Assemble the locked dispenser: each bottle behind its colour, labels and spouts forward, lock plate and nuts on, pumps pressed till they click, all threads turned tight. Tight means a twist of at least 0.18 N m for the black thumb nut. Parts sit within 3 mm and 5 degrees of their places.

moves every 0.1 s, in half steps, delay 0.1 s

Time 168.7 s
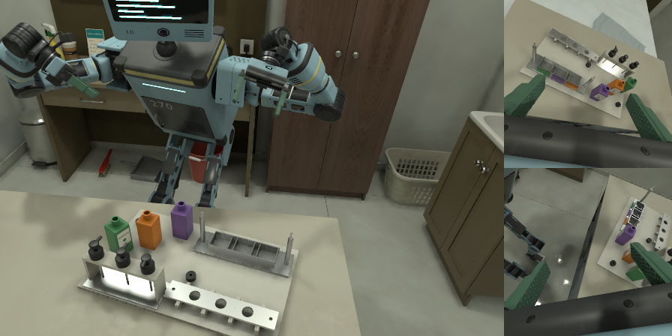C536 R394614491575566498532462413110e316628539 L509609471476561425404476511110e574630529

hold
R500494500 L500494500
R500480502e509494494 L500480502e500484500
R502464502498500500500e514484493 L502464502498500500500e502468502
R502450502e516468493 L502452502e503454507
R500446500e515462495 L500448502500500500500e502446509
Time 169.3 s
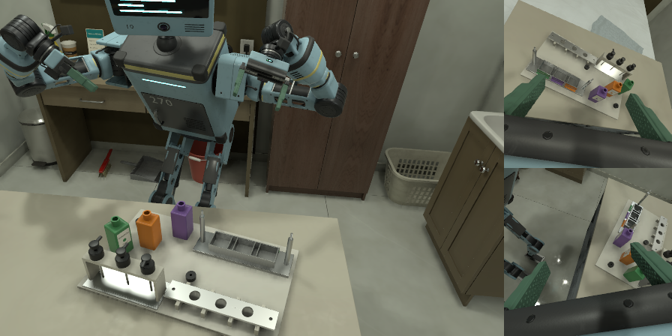C536 R394609492575566498532461414110e318626538 L509603471476560424404476511110e574625530

R500450502500500502500e513458497 L500448502e504444509
R500460502e510462502 L500458502e502456509
R502460500e509462504 L500460502500500502500e502456509
R502458500e509460504 L500456500e504454511
R500466500e509466506 L500466498500500500500e504458511
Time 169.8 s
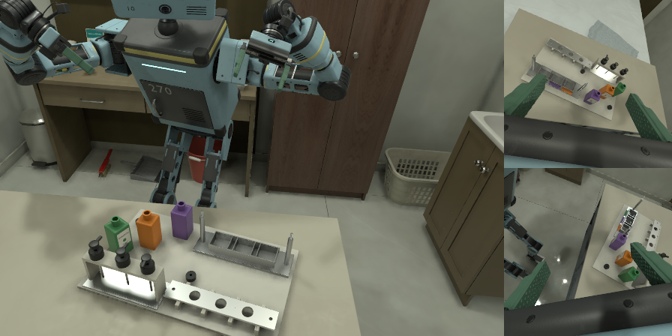C536 R395595492575567497532461414110e321615537 L509590471476560424404475511110e575611532

R498468498e509468508 L500468498e504458511
R498474498e510470510 L498476498e504462509
R499494496502500498500e508486510 L499490496502500498500e501478504
R499504496 L499502496e500490500
hold
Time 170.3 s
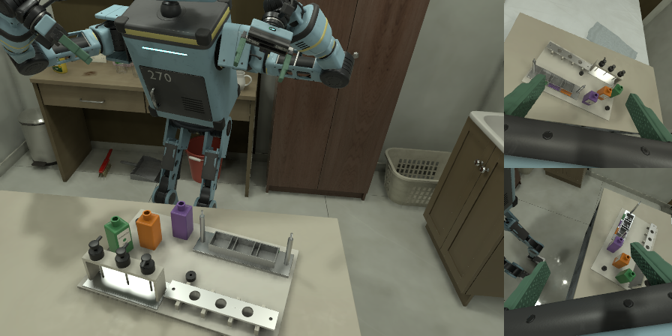C536 R394589492575566498532461413110e323607540 L509584471476561424404476511110e576601535

hold
hold
hold
B503501502
B512505508
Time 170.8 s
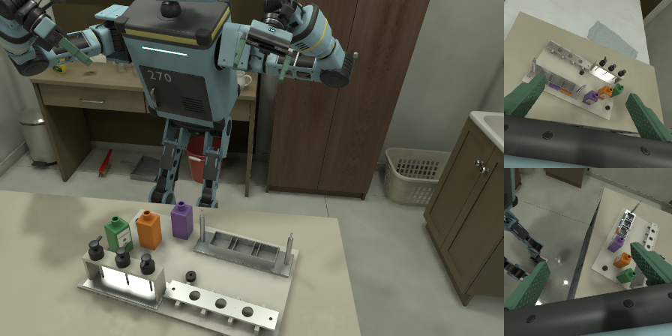C536 R394590491575566498532461413110e323608540 L509584471476561424404476511110e576601535

B525510515
B537514522
R502504488502500500500 B546518527
B552522532
B556524535
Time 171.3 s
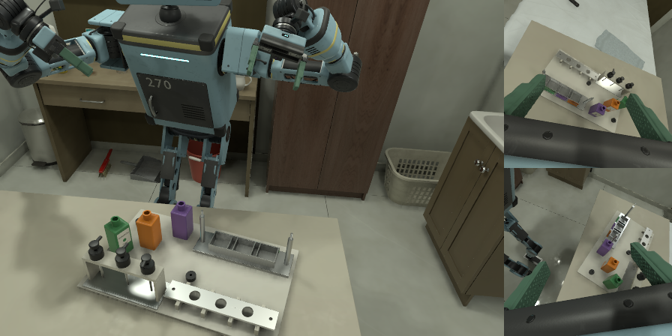C536 R404590469575566504538462416110e328608516 L520584457482561423403476504110e581601527

B558524536
B557523535
B553522532
B546519528
B537515523
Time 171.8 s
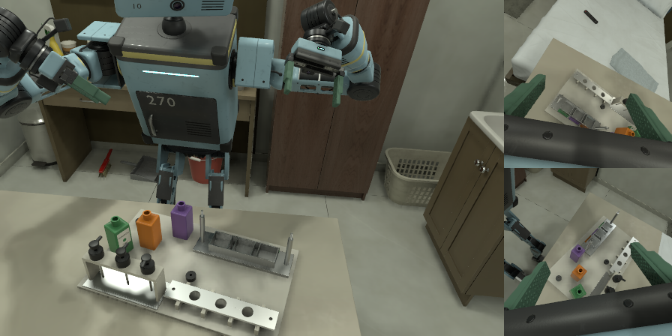C536 R425590432574566514549462421110e344608469 L541584435492561421403476491110e593601513

B526510517
B514506509
hold
hold
hold
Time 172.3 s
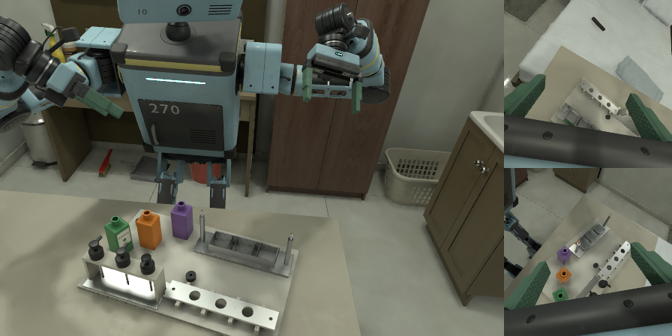C536 R433590421573566517552462424110e352608451 L549584429495561421404476487110e598601508

hold
hold
hold
hold
hold
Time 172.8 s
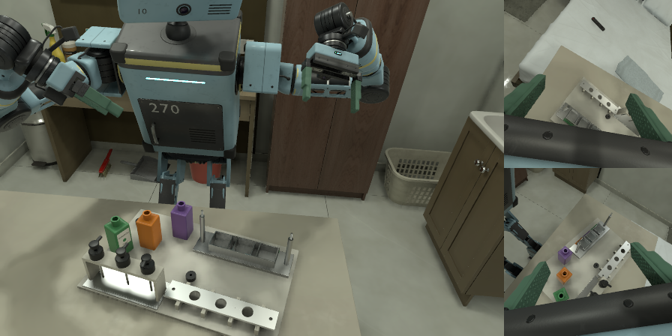C536 R432590422573566517552462424110e352608451 L549584429495561421404476487110e598601508

R505514503502504500500
R511530506505510503500
R520554514509518506500
R527572520511524508500
R532586523513528509500
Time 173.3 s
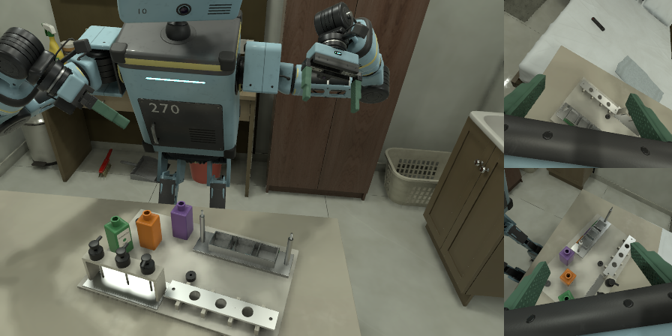C536 R436599424573568513545467417110e350611452 L549584430495561421404476487110e598601508

R534588523513530507500 L500500500
R534592525513530507500
R534592525513530507460
R534590523513532505460
R532590523513532505465
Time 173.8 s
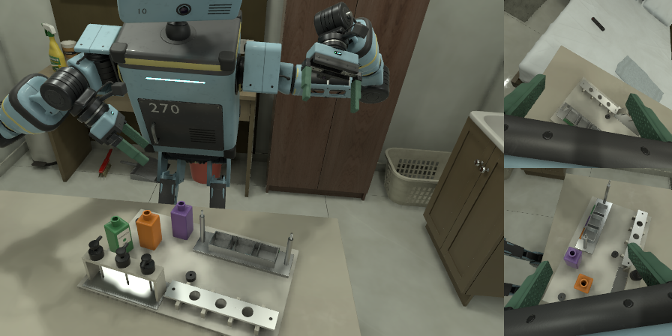C536 R445624430570572501521481404096e346623457 L549584430495561421404476487110e598601508

R532590525513532505500
R534590525511532504500
R536590526512532502500
R534588523512532502500
R532588523512532502500
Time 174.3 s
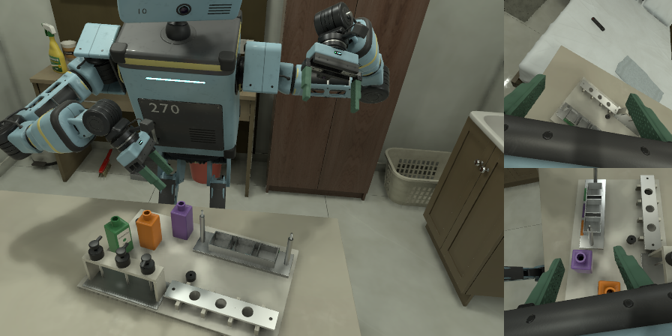C536 R454648437565575489491493401068e348635460 L549584430495561421404476487110e598601508

R529580520510528500500
R522558515506522499500
R514538511504514501500
R505518505502506500500
hold
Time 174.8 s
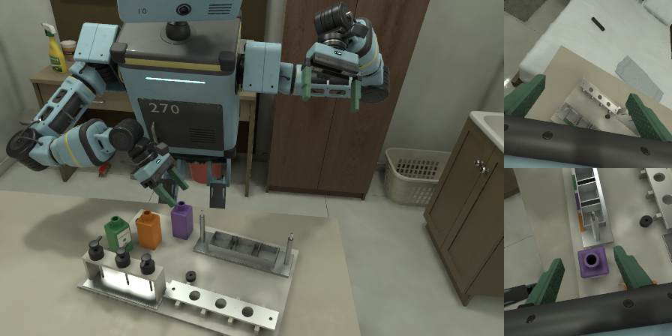C536 R460665441562576482472500404068e353647464 L549584430495561421404476487110e598601508

hold
hold
R502510498
R505522495500502500500
R507538493
R511550494502500500500
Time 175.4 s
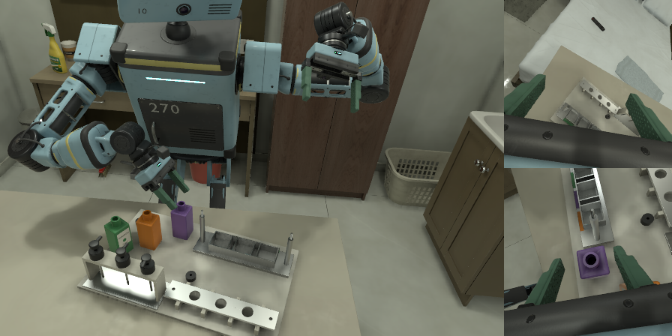C536 R460667441562576481471500404068e354648464 L549584430495561421404476487110e598601508

R513552495
R511546496e507514507
R507528497
R502516498
R502506500
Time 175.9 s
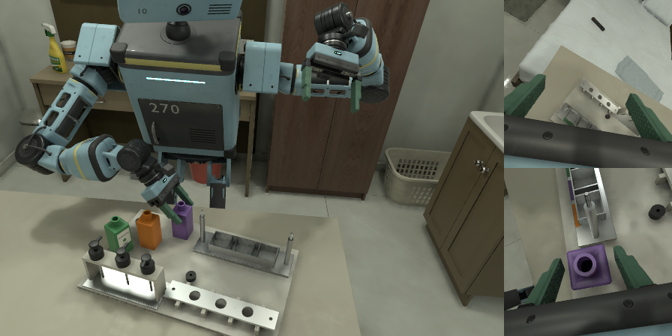C536 R463679439562577482471501404068e355653467 L549584430495561421404476487110e598601508

hold
R500500500
R500500500500500500495
hold
R500500500500500500495
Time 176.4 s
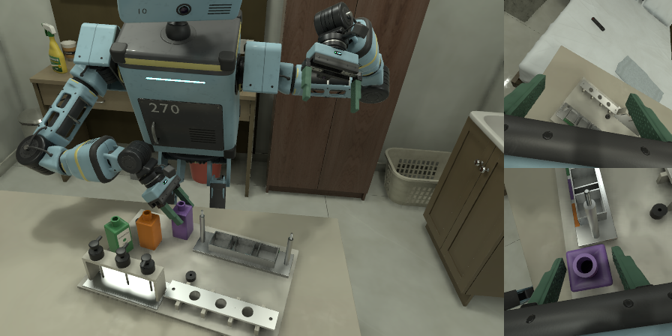C536 R463680439562576482471501404063e356653467 L549584430495561421404476487110e598601508

hold
R500500500500500500495
hold
R500500500500500500495
hold
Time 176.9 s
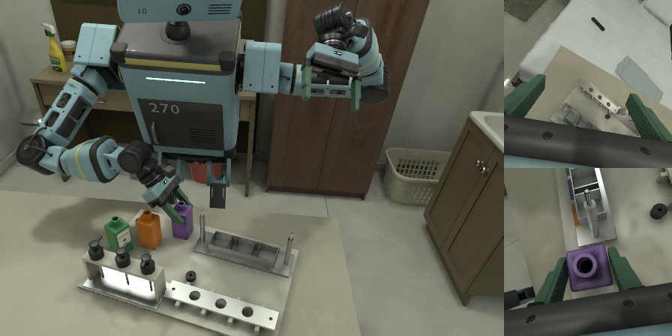C536 R463680439562576482471501404048e356653467 L549584430495561421404476487110e598601508

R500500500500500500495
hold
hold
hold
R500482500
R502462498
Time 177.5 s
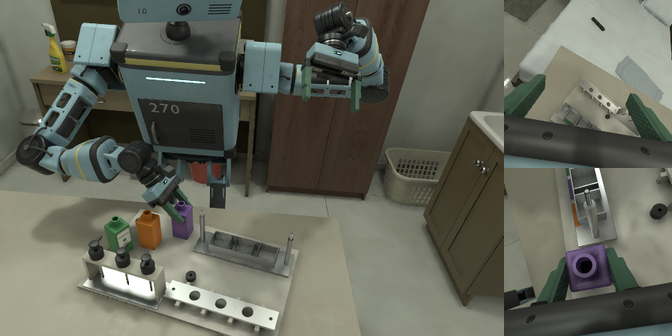C536 R463680439562577482471501404048e356653467 L549584430495561421404476487110e598601508

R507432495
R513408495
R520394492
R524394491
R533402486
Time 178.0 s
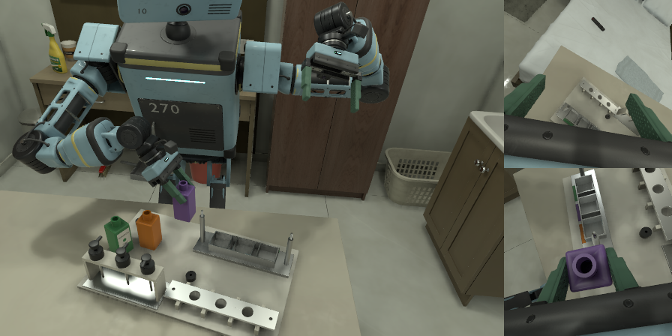C536 R467658438562577482471501404048e360645459 L549584430495561421404476487110e598601508

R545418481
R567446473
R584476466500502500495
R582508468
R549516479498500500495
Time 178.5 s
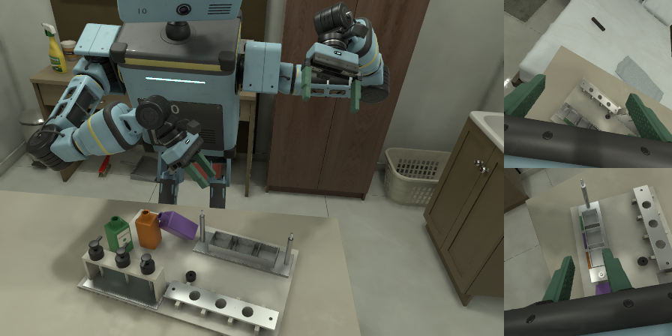C536 R484642432561577482471501404039e378634449 L549584430496561421404476487110e598601508

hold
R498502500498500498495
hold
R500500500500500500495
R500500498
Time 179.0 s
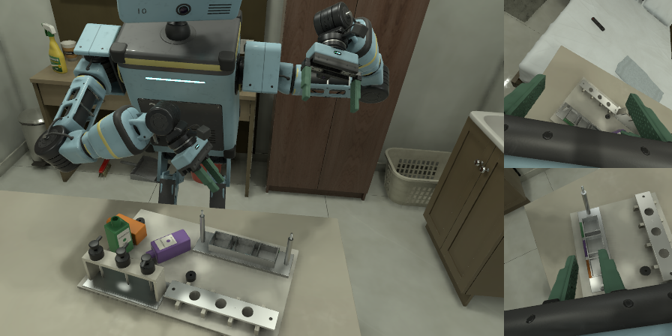C536 R487644430562576482471501404024e383634448 L549584430495561421404476487110e598601508

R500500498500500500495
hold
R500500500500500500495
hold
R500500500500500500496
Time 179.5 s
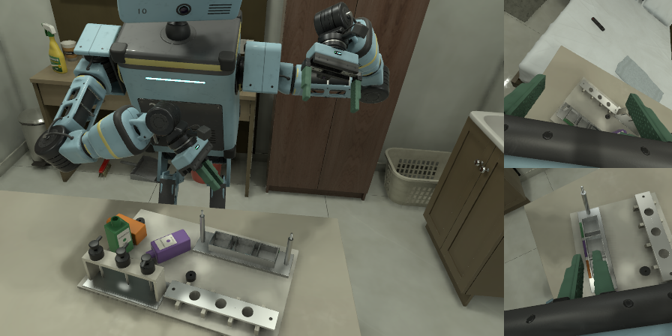C536 R488644430562576482471501404014e383634448 L549584430495561421404476487110e598601508

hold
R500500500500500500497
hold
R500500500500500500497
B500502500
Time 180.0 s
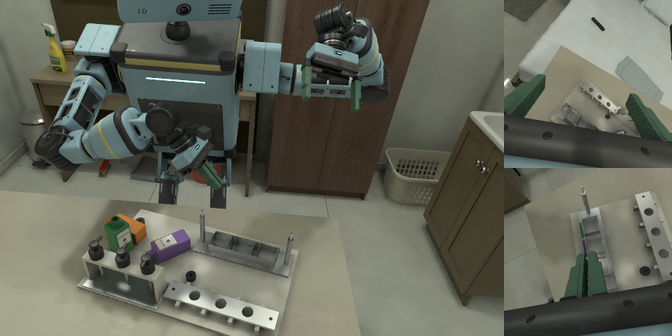C536 R488644430562576482471501404000e383634448 L549584430495561421404476487110e598601508

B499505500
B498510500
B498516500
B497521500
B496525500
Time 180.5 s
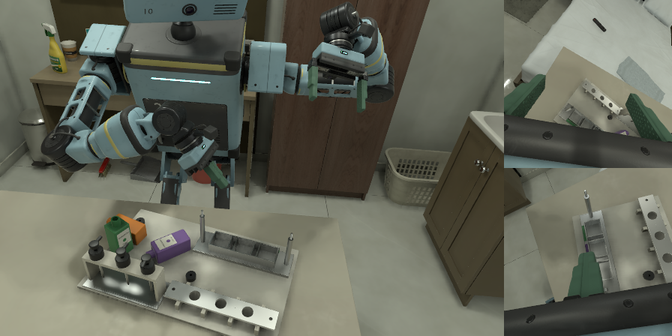C536 R493644430562576482471501404000e387634448 L554584430496561421404476487110e602601508

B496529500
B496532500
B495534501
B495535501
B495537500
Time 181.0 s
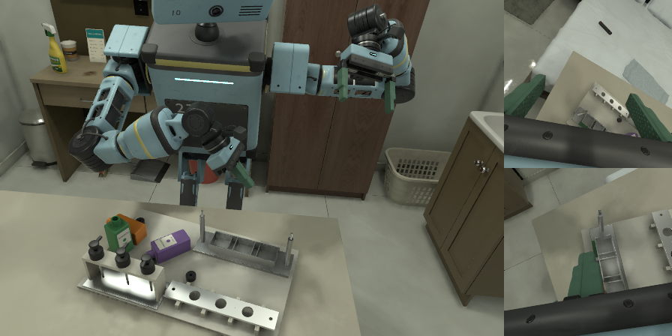C536 R510644432562576482471501404000e404634450 L571584432496561421404476487110e618601510

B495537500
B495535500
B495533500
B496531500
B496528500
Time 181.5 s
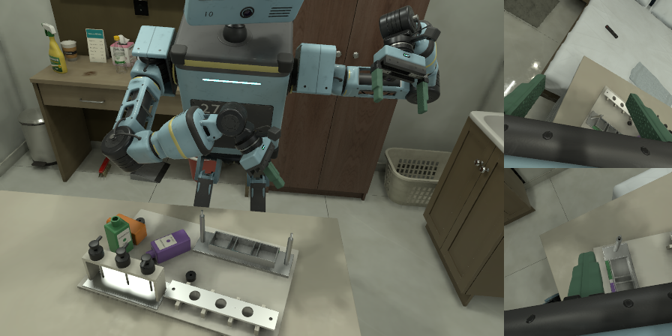C536 R529644434562576482471501404000e423634451 L591584433495561421404476487110e638601512

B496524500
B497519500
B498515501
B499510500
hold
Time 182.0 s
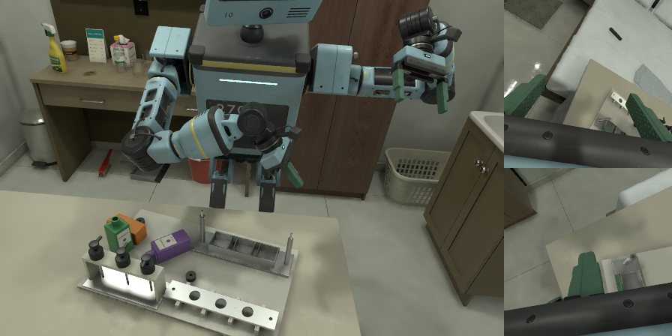C536 R541644435562576482471501404000e436634452 L602584434496561421404476487110e650601513

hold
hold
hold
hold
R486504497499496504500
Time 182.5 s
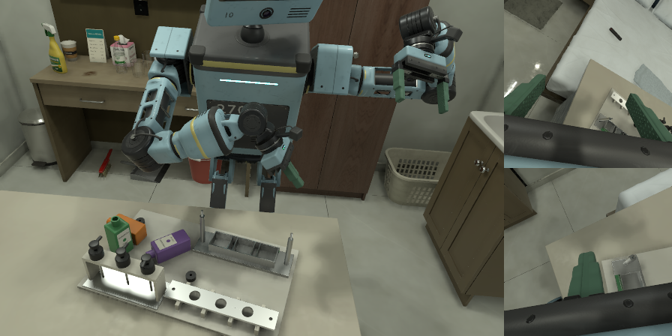C536 R541644434562576482471501404000e437634452 L602584434496561421404476487110e651601513

R464510495499492506500
R435518489496486511500
R415526487495478515500
R403528484496474518500
R397528483496474518500
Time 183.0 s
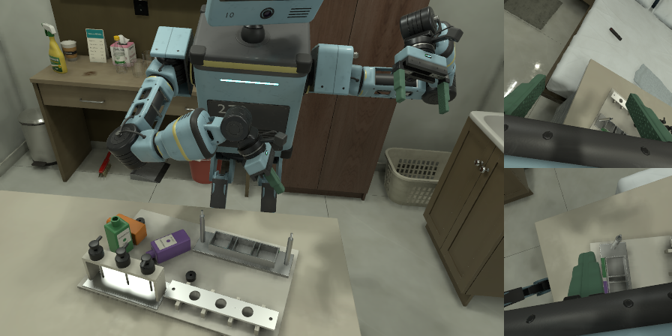C536 R526649432556582487484495401000e426633454 L602584434495561421404476487110e651601513

R395530483496474518500
R395530483496472518540
R397530483498472518540
R395530483499472516540
R395532485499470516540
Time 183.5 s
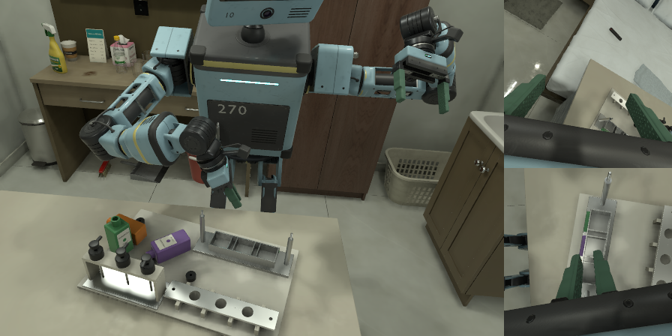C536 R497657427545589497510491401023e408631459 L602584434495561421404476487110e651601513

R397532485499470514537
R401538484501472515500
R405546485501474515500
R409556485502474513500
R413564486502474511500
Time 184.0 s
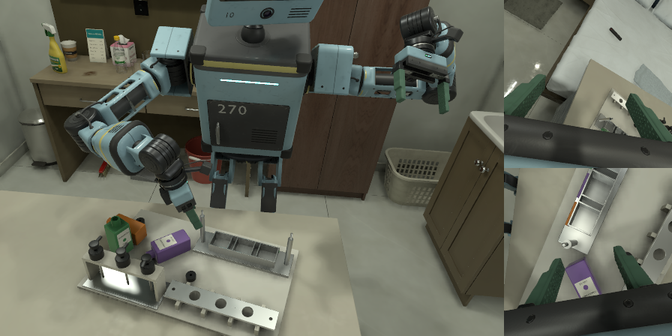C536 R470667422532594507537494407068e395630466 L602584434495561421404476487110e651601513

R417564487502476511500
R423558488502478511500
R442544492501484506500
R462530494501490504500
R482514496500494502500
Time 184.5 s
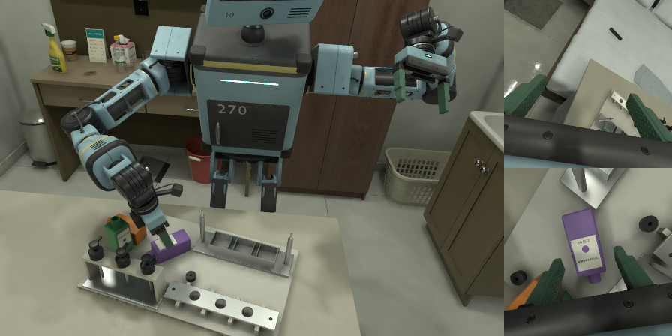C536 R451682419524596513554499416068e390632472 L602584434495561421404476487110e651601513

hold
hold
hold
R500508500500500502500
R500520498
R502538500
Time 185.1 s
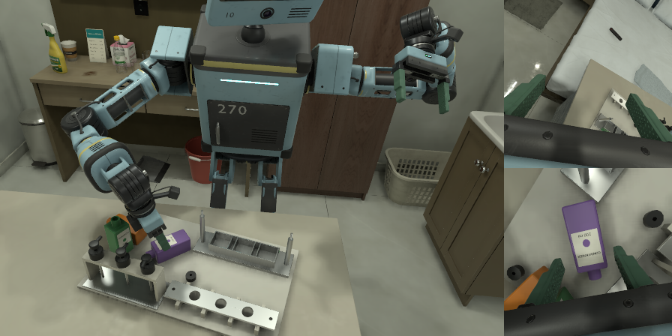C536 R450684418522597514555499417068e390632472 L602584434496561421404476487110e651601513

R504550503502500500500
R504550503
R504542501
R504528503
R502516502
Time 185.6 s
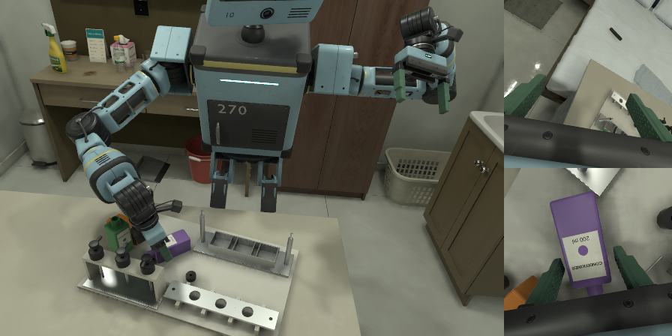C536 R450695419522597515555500417068e392637472 L602584434495561421404476487110e651601513

hold
hold
R502500500500502500495
hold
R500500500500500500495
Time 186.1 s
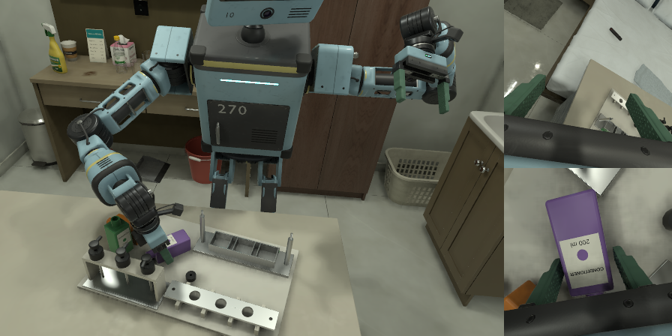C536 R451697419522597514555500417063e392638473 L602584434496561421404476487110e651601513

hold
R500500500500500500495
hold
R500500500500500500495
hold
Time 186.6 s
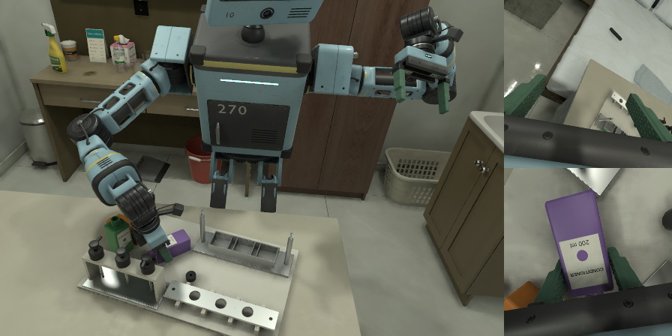C536 R451697419522597514555500416053e392638473 L602584434496561421404476487110e651601513

R500500500500500500495
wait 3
R500484500
R502466498498498502500
R507438497493498503500
R513416498489496504500
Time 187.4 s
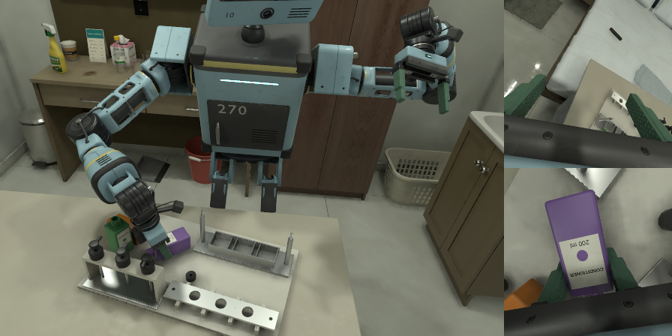C536 R451694419521597514555499417047e392636472 L602584434495561421404476487110e651601513

R521402498483494505500
R525400497480492506500
R529400496478492506500
R531404496476490507500
R539416498469488512500
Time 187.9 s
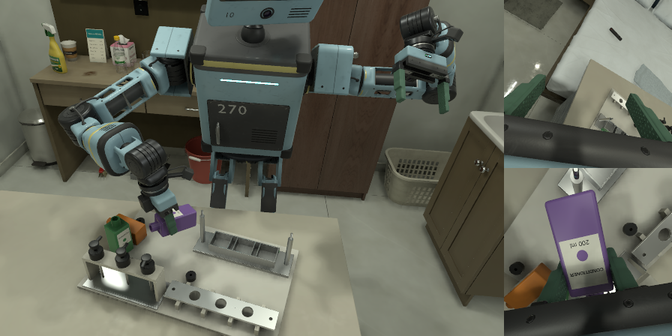C536 R457669418516599499560489421047e390626469 L602584434496561421404476487110e651601513

R547432497462486517500
R560454496455482521500
R566472495450480526500
R570498496447482530500
R570518496448482534500
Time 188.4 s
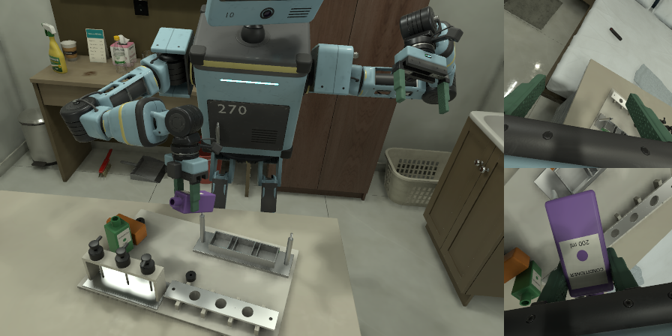C536 R470653418502593463574474438047e398619461 L602584434496561421404476487110e651601513

R572532498450482537500e585480454
R574538499450484537500e604456450
R571542500453488539500e630450453
R569544504455490542500e654458464
R567540503457492542500e669466482
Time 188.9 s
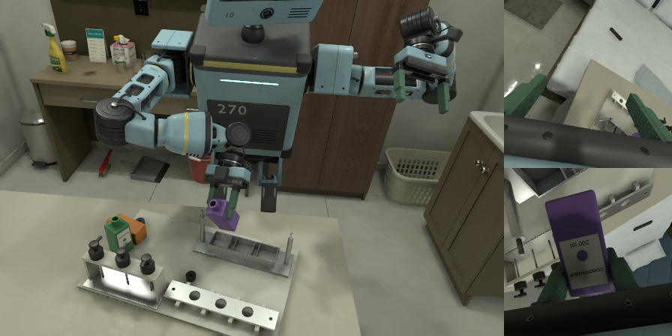C536 R490661418483562423590479463047e425612449 L602584434496561421404476487110e651601513

R562538505461494539500e671480500
R548526506471498531500e636490512
R531516506482498519500e591496517
R516508503492498511500e547498512
R504504501497500504500
